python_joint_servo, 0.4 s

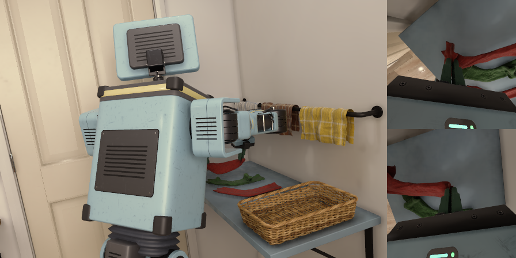R joints 104 17 -92 66 -93 62 -2, 641 -48 897, 21 30 -93, 77 -63 -3, 4. L joints 117 22 -110 85 -87 71 -113, 553 113 896, 6 1 -100, 9 -100 0, 4. Torso joints 444. Base. Camera -815 -684 1352, 84 52 -17, 50 -85 -13
right.servo_j([1.813, 0.297, -1.601, 1.144, -1.622, 1.075, -0.038])
right.gripper.move(0.004)
left.servo_j([2.043, 0.390, -1.928, 1.482, -1.524, 1.232, -1.972])
left.gripper.move(0.004)
torso.move(0.444)
base.move(0.000, 0.000, 0.000)

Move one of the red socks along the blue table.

right.servo_j([1.845, 0.493, -1.626, 1.474, -1.690, 1.083, 0.123])
right.gripper.move(0.005)
left.servo_j([2.092, 0.350, -1.937, 1.634, -1.526, 1.235, -1.789])
left.gripper.move(0.006)
base.move(0.000, 0.000, -0.001)
